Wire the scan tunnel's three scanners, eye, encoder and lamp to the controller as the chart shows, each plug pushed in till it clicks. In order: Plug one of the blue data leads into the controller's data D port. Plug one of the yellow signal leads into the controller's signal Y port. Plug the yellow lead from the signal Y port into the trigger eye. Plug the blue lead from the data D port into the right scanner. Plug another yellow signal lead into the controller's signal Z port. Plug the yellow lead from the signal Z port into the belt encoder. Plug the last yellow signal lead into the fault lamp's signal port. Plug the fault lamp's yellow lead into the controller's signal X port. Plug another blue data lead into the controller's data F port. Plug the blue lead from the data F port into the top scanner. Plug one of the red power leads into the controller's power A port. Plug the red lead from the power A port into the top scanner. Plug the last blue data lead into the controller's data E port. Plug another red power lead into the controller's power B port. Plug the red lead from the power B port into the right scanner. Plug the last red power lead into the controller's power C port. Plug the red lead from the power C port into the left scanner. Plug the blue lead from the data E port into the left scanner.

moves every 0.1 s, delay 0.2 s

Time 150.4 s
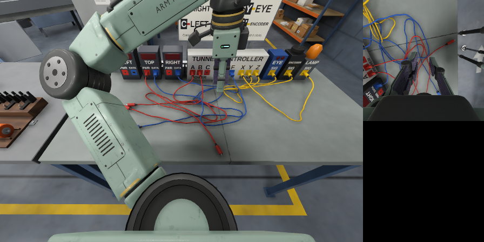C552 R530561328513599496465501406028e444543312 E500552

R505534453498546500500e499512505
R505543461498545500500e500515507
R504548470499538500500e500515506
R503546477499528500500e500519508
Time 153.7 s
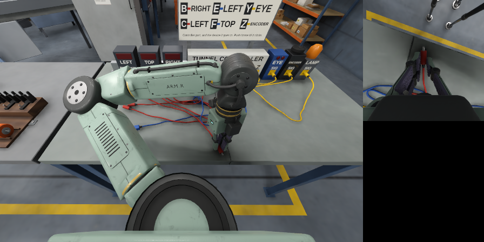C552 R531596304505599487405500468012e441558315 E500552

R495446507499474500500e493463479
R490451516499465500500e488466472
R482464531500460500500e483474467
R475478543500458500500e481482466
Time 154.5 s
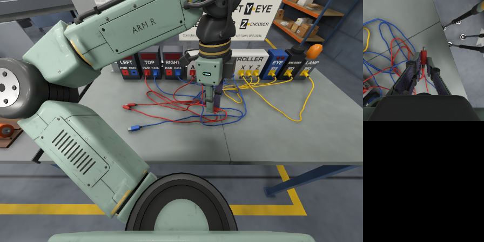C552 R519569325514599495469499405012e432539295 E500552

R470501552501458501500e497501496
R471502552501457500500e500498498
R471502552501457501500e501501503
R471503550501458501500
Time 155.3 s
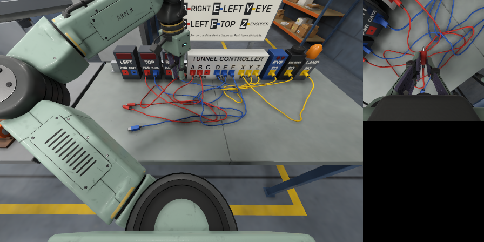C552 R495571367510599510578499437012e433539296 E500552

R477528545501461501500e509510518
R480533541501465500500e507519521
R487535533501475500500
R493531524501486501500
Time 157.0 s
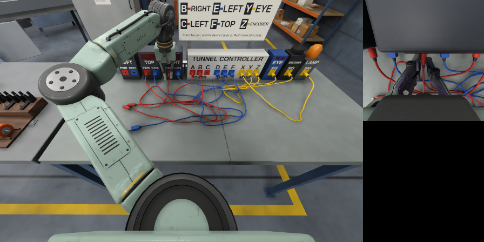C552 R483593397500599514600500499012e440549311 E500552

R501500512503500500500
R501500513506500500500e501498500
R501500513507500500500
hold
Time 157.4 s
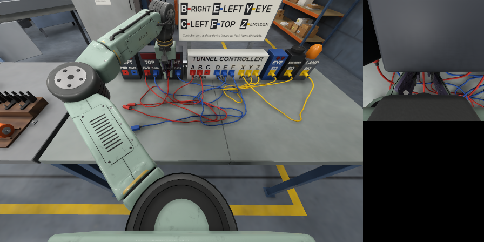C552 R483593400500599514600500500012e442550313 E500552

R500499506502500500500
R500499502500500500500
R500499500500500500500
R501499499499500500500
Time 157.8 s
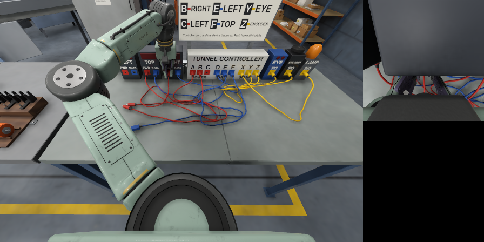C552 R483593400500599515600500500012e442549313 E500552

R501499498
hold
hold
R500500498499500499515
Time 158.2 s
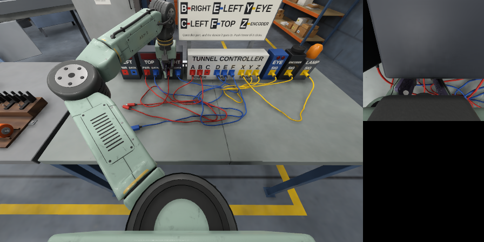C552 R483592400500599514600500500012e442549312 E500552

hold
hold
R500500500
hold
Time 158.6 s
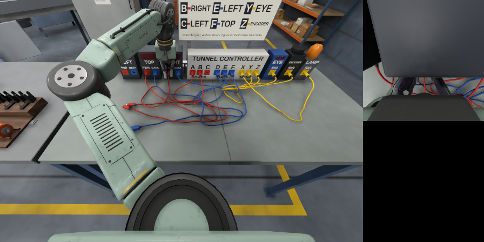C552 R483592400500599514600500500021e442549312 E500552

hold
R500498499
R500487495
R498473489501499500500
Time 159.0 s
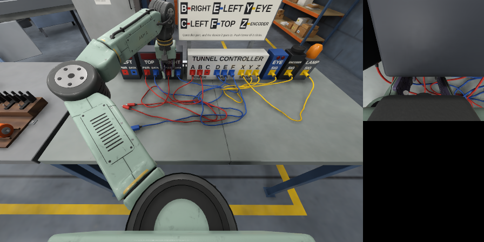C552 R483592400500599514600500500028e442549312 E500552

R491459481501494500500e495477485
R480453474500487500500e492471477
R470458467499478500500e486473468
R460468460499470500500e481477461
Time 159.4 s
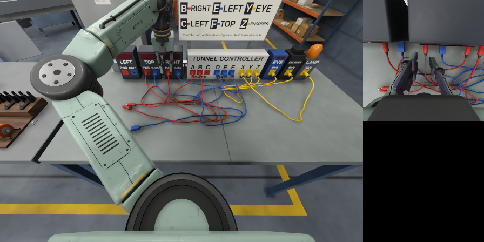C552 R479578393499599515600500509028e440541306 E500552

R454482456499465500500
R452493455499464500500e473499459
R452504455499463500500e472507458
R452513455499463500500e474507455
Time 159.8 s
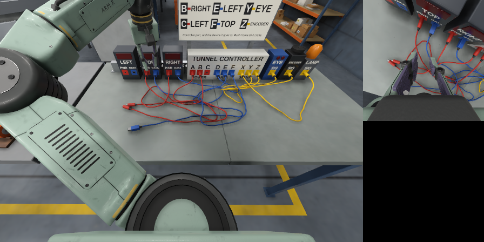C552 R462569376493599513586500551028e431535290 E500552

R456526459499464500500e479506456
R462536465499466500500e482509461
R472540474499474500500e486511471
R480536481499483500500e489512479
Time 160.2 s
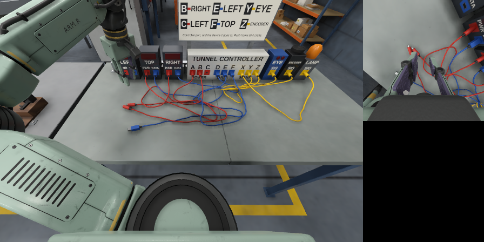C552 R444578359488599508550499587028e421538272 E500552

R486528487500491500500e492511486
R491519492e494509491
R496510497e497504496
hold
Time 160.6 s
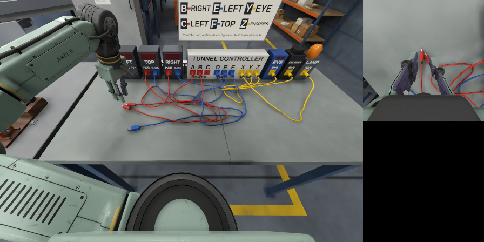C552 R438590353487599506535499594028e418543265 E500552

hold
hold
R511505495499501500494
R523512490
R530518488500501500500
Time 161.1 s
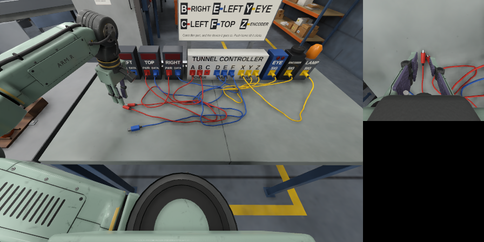C552 R438591353487599505535500594028e417543265 E500552

R529520488
R519519493e499503500
R507517497
R493510503
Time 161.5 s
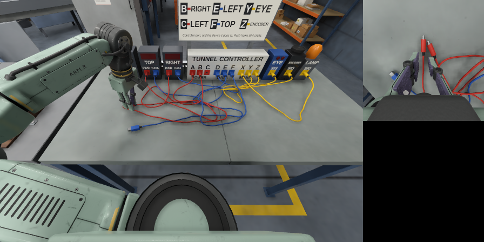C552 R449598348487599505537500593022e417545264 E500552

R484504506
R479500508
R480500508
R487500506
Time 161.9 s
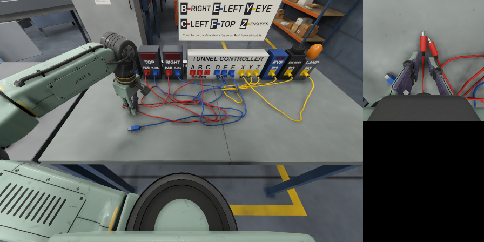C552 R446602349487599505537500593022e416547264 E500552

R495500503
R499500500
hold
R500500500
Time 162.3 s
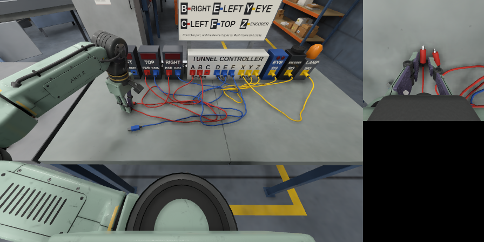C552 R442602351487599505537500593022e415548265 E500552

hold
hold
hold
R500500500500500500478
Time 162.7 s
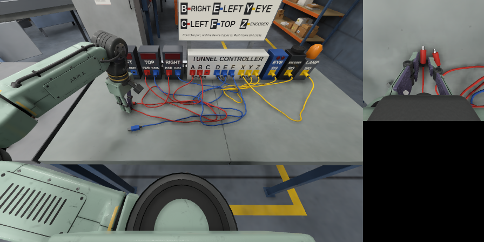C552 R442602351487599505537500593022e416548264 E500552

hold
hold
hold
hold
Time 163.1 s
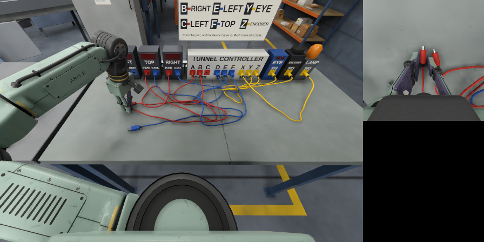C552 R442602351487599505537500593013e416548264 E500552

hold
hold
hold
R500493500
